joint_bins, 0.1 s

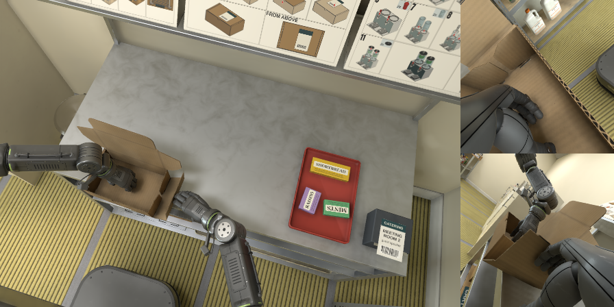R joints 21 66 -40 104 125 -41 -75, 450 -211 807, 16 42 -89, 33 83 45, 60, tips 13 3 105, 17 75 105, 3 76 105, -10 75 102, -23 75 92. L joints 74 26 -99 88 84 -56 -26, 475 35 742, -1 30 -95, -3 95 30, 35, tips 13 -15 105, 17 -63 106, 3 -64 105, -11 -64 102, -23 -65 91. Torso joints 650. Base. Camera 248 -393 1829, 38 9 -92, 28 -96 2

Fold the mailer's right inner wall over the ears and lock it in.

129 123 127 129 126 130 130 166 128 131 128 128 128 128 128 128 128 128 126 128 128 127 128 128 128 128 128 128 128 128 147 128 128 128 128 128 128 128 128 128 128 128 128 128 128 128 128 128 128 128
